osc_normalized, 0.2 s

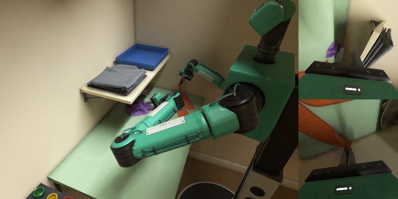R 584 -554 146, 40 -14 -91, 91 16 37, 4. L 531 76 300, 85 -11 -52, 53 9 84, 30. Base. Camera 63 836 953, 43 -71 -56, -85 -53 2

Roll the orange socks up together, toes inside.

[-0.116, 0.008, 0.128, 0.000, 0.000, 0.000, 0.94, 0.000, 0.000, 0.000, 0.000, 0.000, 0.000, 0.46, 0.000, 0.000, 0.000]
